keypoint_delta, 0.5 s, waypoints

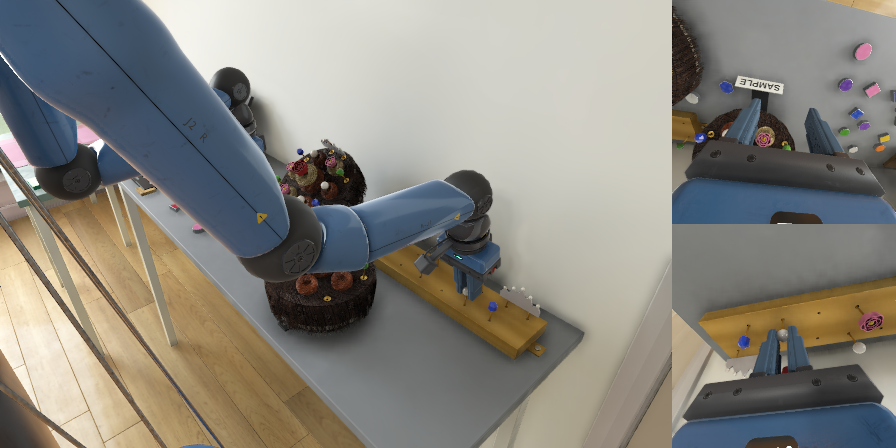R 231 553 633, 20 97 17, -64 0 77, 15. L -197 473 888, 5 100 4, -64 0 77, 63. Camera 620, -1 54 84, 100 2 0

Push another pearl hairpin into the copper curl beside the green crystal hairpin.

R483441500498500504504500496 L500500500500500500500500500
